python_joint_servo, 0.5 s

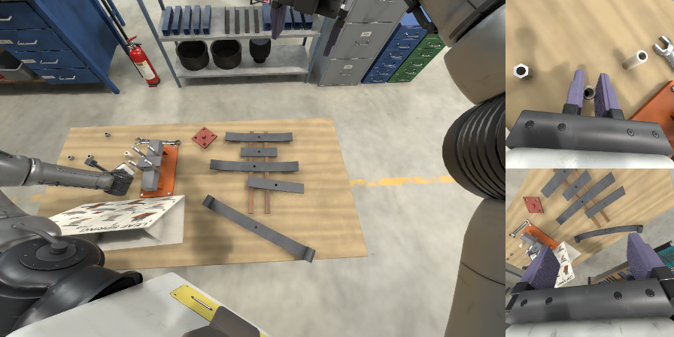R joints 117 -10 -100 46 -61 98 -125, 574 106 1374, 0 0 -100, 0 -100 0, 94. L joints 23 87 -94 104 2 -65 -25, 198 667 867, 20 74 -64, 97 -26 0, 18. Torso joints 471. Base. Camera 211 26 1595, 33 17 -93, 46 -89 0
right.servo_j([2.033, -0.170, -1.750, 0.795, -1.067, 1.712, -2.181])
right.gripper.move(0.094)
left.servo_j([0.407, 1.516, -1.643, 1.819, 0.030, -1.135, -0.433])
left.gripper.move(0.018)
torso.move(0.471)
base.move(0.000, 0.000, 0.000)

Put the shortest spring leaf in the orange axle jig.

left.servo_j([0.417, 1.560, -1.629, 1.849, 0.045, -1.122, -0.459])
left.gripper.move(0.000)
